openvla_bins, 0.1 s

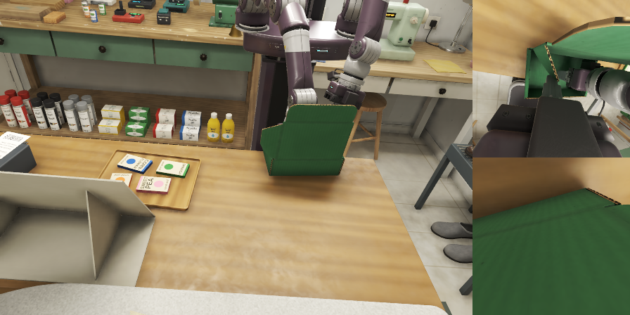R 160 -2 1043, -7 66 75, -100 -4 -6, 60. L 277 -90 969, -31 88 36, -94 -22 -25, 0. Base. Camera 1473, 7 -78 -62

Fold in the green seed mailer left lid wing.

128 128 128 128 128 128 163 128 127 128 128 129 129 1 128 128 128
